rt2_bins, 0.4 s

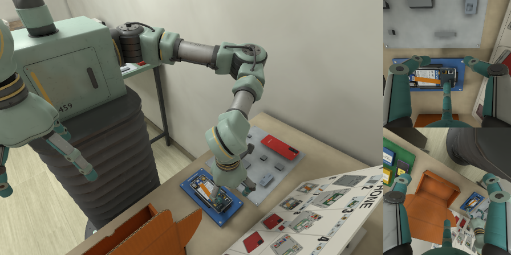R 312 -120 299, 0 0 -100, 0 100 0, 142, tips 0 -82 147, 71 41 147, -71 41 147. L 484 215 45, 0 16 -99, 87 49 8, 73, tips 0 45 146, 39 -22 146, -39 -22 147. Base. Camera 684 -86 608, -57 48 -66, 67 75 -4

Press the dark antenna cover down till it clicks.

0 128 128 128 128 128 128 0 128 128 128 128 128 128 128 128 128 127 120 123 128 128 128 123 128 128 128 128 128 128 128 128 128 128 128 128
